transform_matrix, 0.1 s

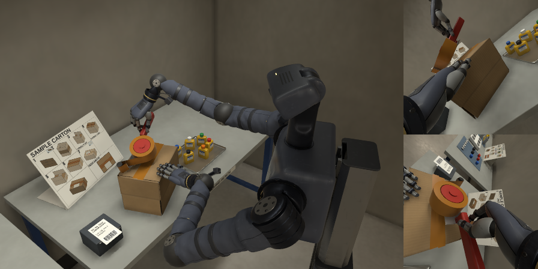R 718 -297 310, 12 -19 -97, 53 84 -10, 0, tips 41 43 121, 19 63 128, 3 44 121, -12 52 119, -27 56 109. L 513 -169 136, 40 -20 -89, -80 40 -45, 30, tips 56 -104 74, 27 -143 97, 4 -154 102, -18 -145 97, -40 -124 85. Base. Camera 44 827 1088, 28 -79 -54, -95 -32 -2
right matrix: -0.836 0.535 0.122 0.718 0.509 0.839 -0.191 -0.297 -0.204 -0.097 -0.974 0.310; gripper: 0.000; thumb: 0.041 0.043 0.121; index: 0.019 0.063 0.128; middle: 0.003 0.044 0.121; ring: -0.012 0.052 0.119; little: -0.027 0.056 0.109
left matrix: -0.449 -0.800 0.398 0.513 -0.893 0.400 -0.205 -0.169 0.005 -0.448 -0.894 0.136; gripper: 0.030; thumb: 0.056 -0.104 0.074; index: 0.027 -0.143 0.097; middle: 0.004 -0.154 0.102; ring: -0.018 -0.145 0.097; little: -0.040 -0.124 0.085
base: 0.000 0.000 0.000

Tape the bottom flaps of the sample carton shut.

right matrix: -0.839 0.534 0.105 0.719 0.531 0.845 -0.054 -0.311 -0.117 0.011 -0.993 0.283; thumb: 0.024 0.075 0.104; index: 0.019 0.031 0.115; middle: 0.005 0.040 0.119; ring: -0.012 0.053 0.119
left matrix: -0.449 -0.811 0.375 0.513 -0.893 0.405 -0.194 -0.168 0.005 -0.422 -0.906 0.130; gripper: 0.027; index: 0.027 -0.140 0.100; middle: 0.005 -0.150 0.106; ring: -0.018 -0.142 0.100; little: -0.040 -0.124 0.083
